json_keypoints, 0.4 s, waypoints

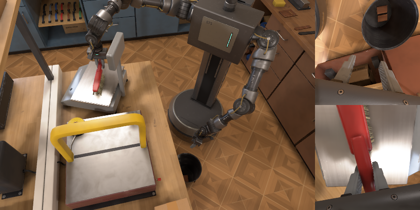R 588 -523 1010, 6 3 -100, 53 -85 0, 22. L 471 143 479, 21 -24 -95, 95 26 14, 50. Camera 1213 248 1972, -49 -28 -82, -54 84 3
{"right": {"points": [580.8, -527.0, 1130.1, 576.4, -505.2, 1010.3, 598.6, -540.5, 1010.4]}, "left": {"points": [445.8, 172.1, 593.1, 504.1, 152.3, 484.4, 437.4, 134.0, 474.4]}}

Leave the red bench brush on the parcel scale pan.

{"right": {"points": [580.2, -527.3, 1132.1, 566.3, -489.1, 1012.3, 608.8, -556.6, 1012.4]}, "left": {"points": [445.7, 172.5, 592.8, 504.6, 152.6, 484.3, 437.1, 134.0, 474.1]}}
